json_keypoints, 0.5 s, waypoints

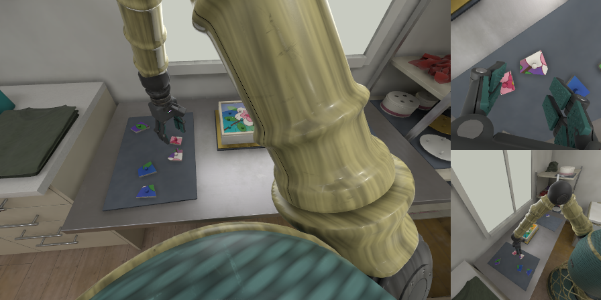R 671 -139 911, 0 -1 -100, -30 95 -1, 67. Base. Head -32 50. Camera 115 -40 1431, 55 -34 -77, -52 -85 0
{"arm": {"points": [671.2, -138.4, 1030.5, 684.3, -181.1, 910.9, 657.8, -97.9, 910.2]}, "base": [0.0, 0.0, 0.000], "head": [-0.550, 0.872]}

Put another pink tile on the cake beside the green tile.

{"arm": {"points": [673.6, -120.5, 992.5, 689.3, -161.6, 872.6, 659.0, -79.8, 872.4]}, "base": [0.0, 0.0, 0.001]}
